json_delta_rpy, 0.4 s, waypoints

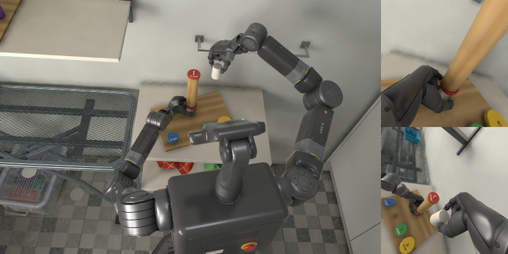R 567 -128 322, 0 0 -100, 77 63 0, 18, tips 15 24 124, 16 68 126, 7 45 63, -10 42 56, -22 42 51. L 601 -45 46, 6 -83 -55, -100 -8 0, 33, tips 15 -14 124, 15 -80 126, 7 -43 74, -10 -40 66, -22 -39 60. Base. Camera -281 202 1217, 55 -16 -82, -20 -98 6

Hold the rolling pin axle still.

{"right": {"position": {"x": 42.5, "y": 61.5, "z": 18.9}, "rotation": {"roll": 0.0, "pitch": 0.3, "yaw": 7.5}, "grip": 0.03, "thumb": {"thumb_x": 2.5, "thumb_y": 22.7, "thumb_z": -6.9}, "index": {"index_x": 2.7, "index_y": -21.3, "index_z": -6.4}, "middle": {"middle_x": 0.0, "middle_y": 0.0, "middle_z": -0.1}, "ring": {"ring_x": -0.5, "ring_y": -0.5, "ring_z": 0.7}, "little": {"little_x": 0.4, "little_y": 0.0, "little_z": -0.1}}, "left": {"position": {"x": 0.8, "y": 1.2, "z": 1.3}, "rotation": {"roll": -0.1, "pitch": -0.1, "yaw": 0.0}, "grip": 0.35, "thumb": {"thumb_x": -0.3, "thumb_y": 0.4, "thumb_z": 0.0}, "index": {"index_x": 0.0, "index_y": 0.8, "index_z": 0.0}, "middle": {"middle_x": 0.0, "middle_y": 0.0, "middle_z": 0.1}, "ring": {"ring_x": 0.0, "ring_y": 0.5, "ring_z": -0.6}, "little": {"little_x": 0.2, "little_y": 0.0, "little_z": 0.0}}, "base": {"forward": -0.1, "left": 0.0, "turn_left": 0.0}}
